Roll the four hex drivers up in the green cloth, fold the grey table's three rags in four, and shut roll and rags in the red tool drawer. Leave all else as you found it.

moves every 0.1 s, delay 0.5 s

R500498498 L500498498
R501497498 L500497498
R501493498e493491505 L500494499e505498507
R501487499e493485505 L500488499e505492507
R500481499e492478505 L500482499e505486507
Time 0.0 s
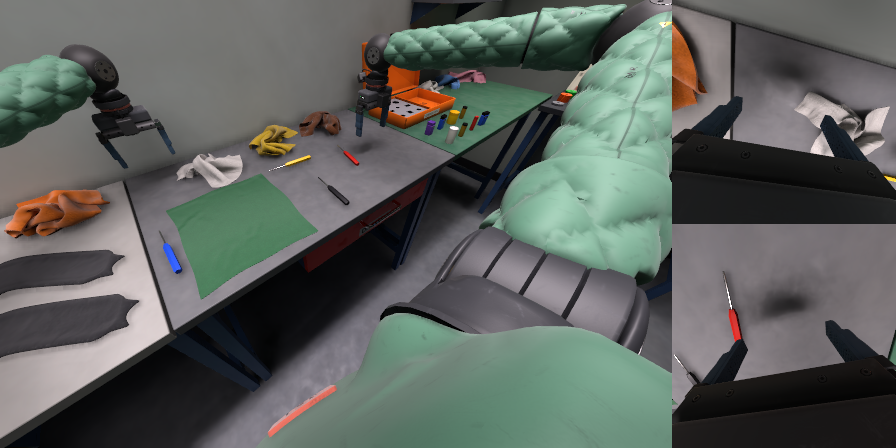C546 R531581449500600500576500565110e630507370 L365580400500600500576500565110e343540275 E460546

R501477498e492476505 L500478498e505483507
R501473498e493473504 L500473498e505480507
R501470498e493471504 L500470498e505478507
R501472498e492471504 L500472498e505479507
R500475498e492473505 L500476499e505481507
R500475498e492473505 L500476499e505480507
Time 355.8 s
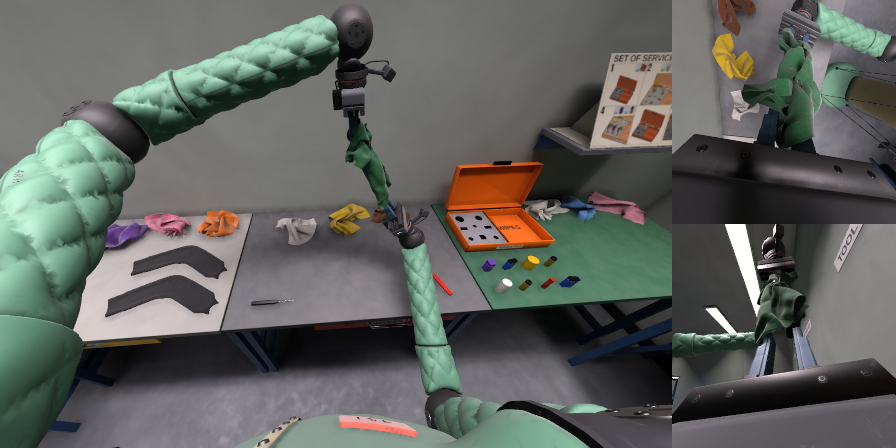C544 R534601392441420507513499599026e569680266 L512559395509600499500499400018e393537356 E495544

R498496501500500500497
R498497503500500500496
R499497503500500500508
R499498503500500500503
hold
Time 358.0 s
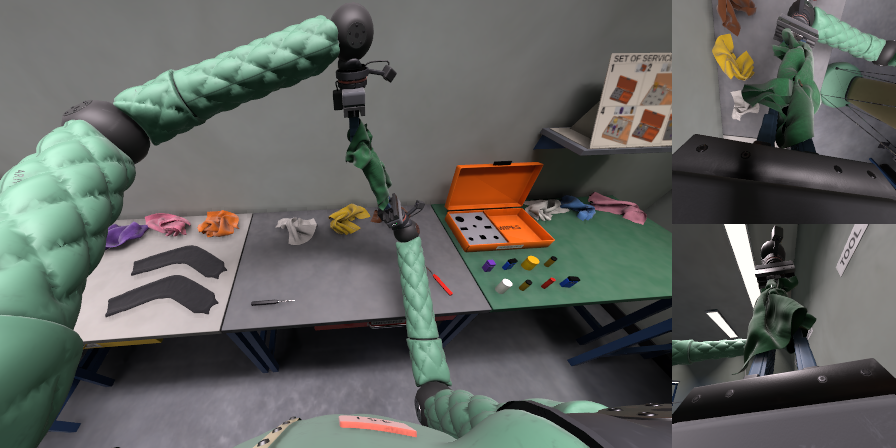C544 R530593394442419507513500599025e566679271 L512559395509600499500499400018e393537355 E495544

hold
R499498499
hold
hold
hold
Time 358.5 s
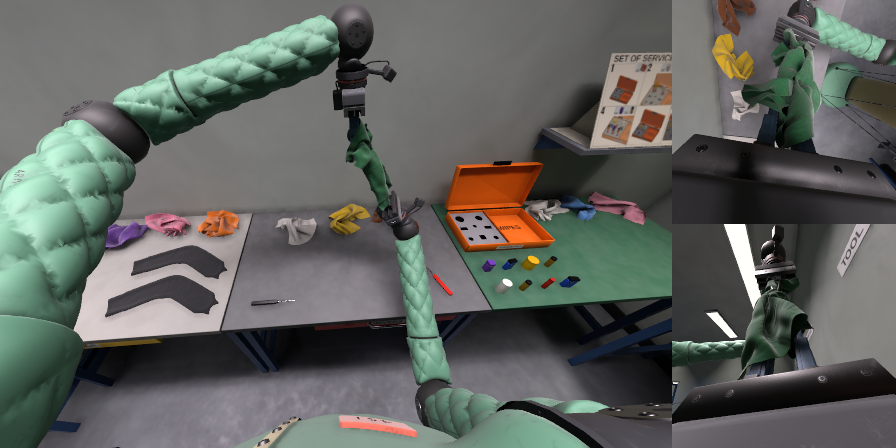C544 R529591394442419507513500599025e567679271 L512559395509600499500499400018e393537355 E495544

R500498499500500500497
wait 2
R499499498501500500497
hold
R499499499500500500497
hold
R499498499500500500497
hold
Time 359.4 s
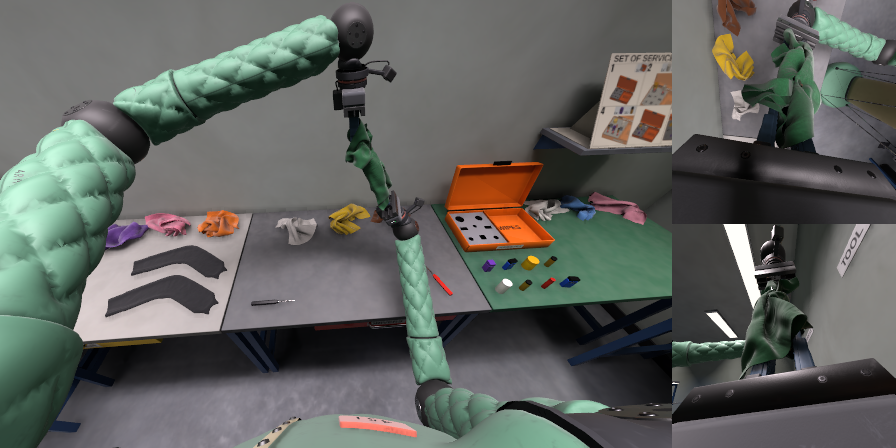C544 R529591394442419507513500599019e566679271 L512559395509600499500499400018e393537355 E495544

hold
hold
R500499498
hold
hold
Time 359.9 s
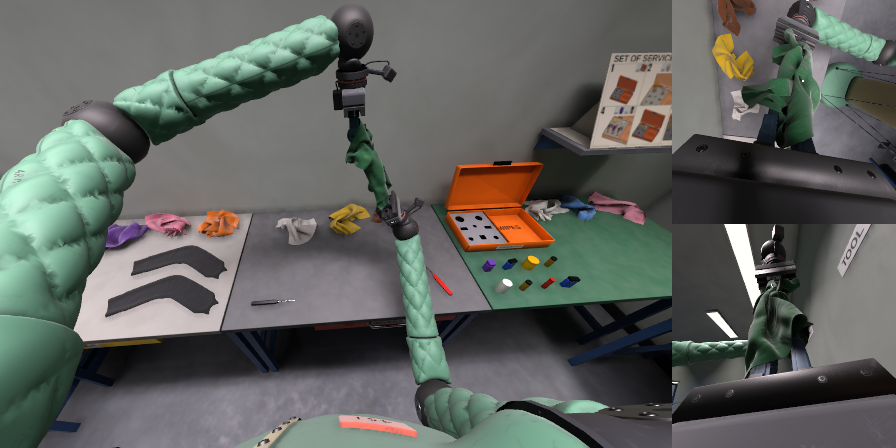C544 R529591394442419507513499599017e566679272 L512559395509600499500499400018e393537355 E495544

hold
R499498499
hold
hold
hold
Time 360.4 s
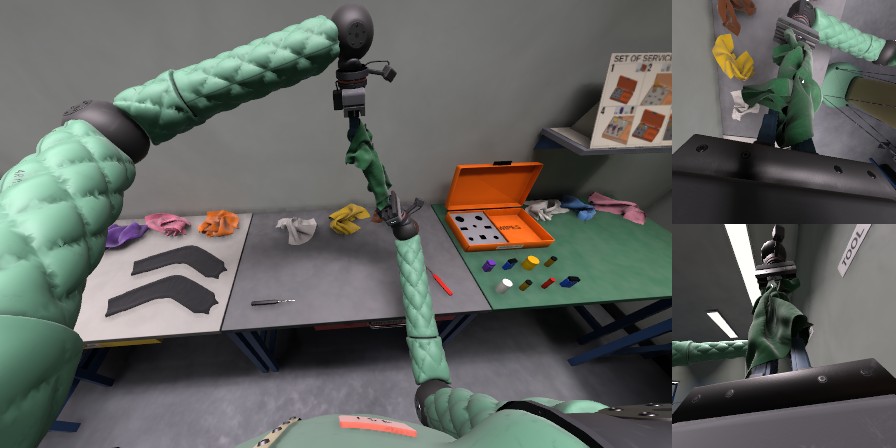C544 R529591394442419507513499599016e566679271 L512559395509600499500499400018e393537355 E495544

hold
hold
hold
hold
hold
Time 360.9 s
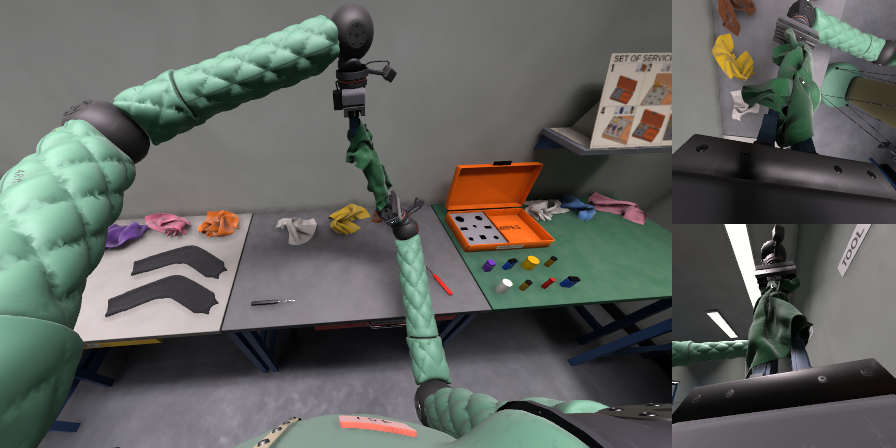C544 R529591394442419507513499599016e566679271 L512559395509600499500499400018e393537355 E495544

hold
hold
hold
hold
hold
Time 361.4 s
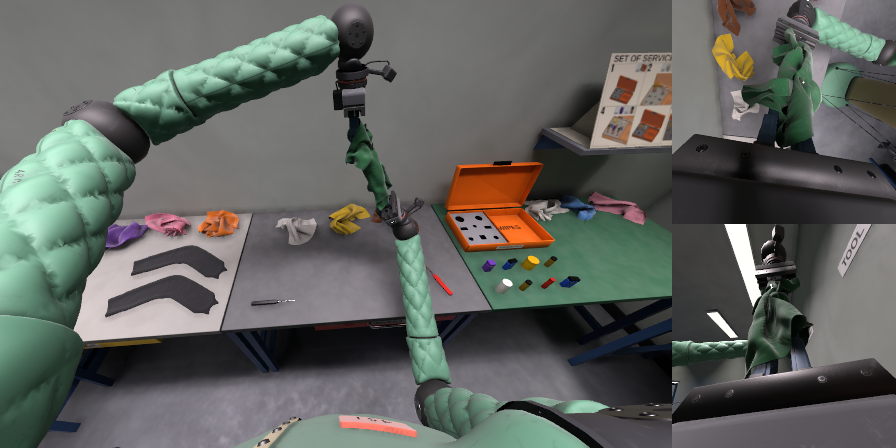C544 R529591394442419507513499599016e566679271 L512559395509600499500499400018e393537355 E495544

hold
hold
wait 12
R499499498500500500497
hold
hold
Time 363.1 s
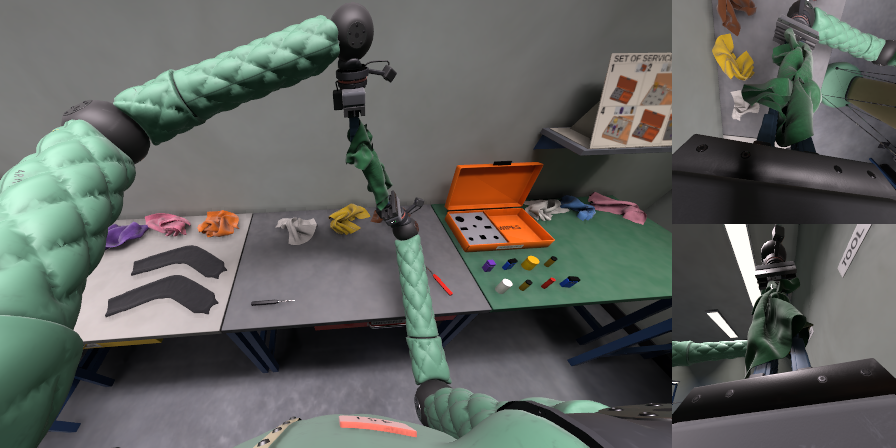C544 R529591394442419507513499599016e566679271 L512559395509600499500499400018e393537355 E495544

R500498499
R500498499500500499497
hold
R499499499500500500497
hold
R499498499500500500497
